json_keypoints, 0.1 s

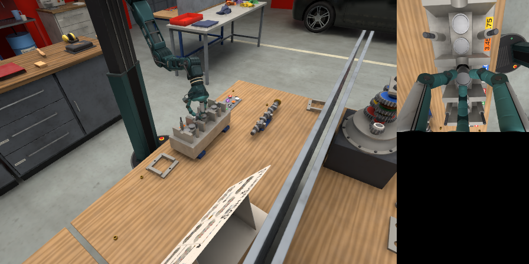R 496 -314 168, -2 -5 -100, -62 78 -3, 27, tips 0 -21 152, 20 11 152, -19 11 152. Base. Camera 791 -1145 799, -26 72 -65, 95 30 -6
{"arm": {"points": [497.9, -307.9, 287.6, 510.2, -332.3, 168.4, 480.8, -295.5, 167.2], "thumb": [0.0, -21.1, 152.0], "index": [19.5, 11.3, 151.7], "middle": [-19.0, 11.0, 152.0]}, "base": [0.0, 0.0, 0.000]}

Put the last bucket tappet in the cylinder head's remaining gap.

{"arm": {"points": [497.7, -307.9, 287.4, 505.5, -326.6, 168.0, 485.4, -301.6, 167.1], "thumb": [0.0, -11.2, 147.8], "index": [6.8, 4.0, 145.6], "middle": [-6.1, 3.6, 145.8]}, "base": [0.1, 0.0, 0.000]}
